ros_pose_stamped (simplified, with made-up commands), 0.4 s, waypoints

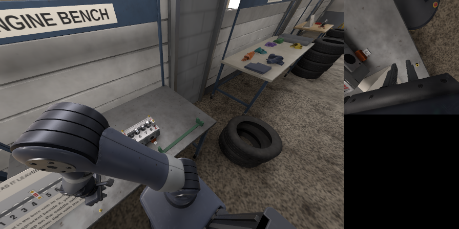R 294 302 92, 0 0 -100, -98 22 0, 24. Base. Head -40 48. Camera 1 104 778, 51 -43 -74, -65 -76 0
pose: {position: {x: 0.2940, y: 0.3020, z: 0.0916}, orientation: {x: 0.624, y: -0.782, z: 0.002, w: 0.001}}
gripper: {position: 0.0242}
base: {forward: 0.0000, left: 0.0000, turn_left: 0.000}
head: {pan: -0.704, tilt: 0.837}

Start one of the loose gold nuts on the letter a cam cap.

pose: {position: {x: 0.2620, y: 0.3632, z: 0.0536}, orientation: {x: 0.692, y: -0.722, z: 0.002, w: 0.002}}
base: {forward: -0.0001, left: -0.0003, turn_left: 0.000}
head: {pan: -0.701, tilt: 0.837}
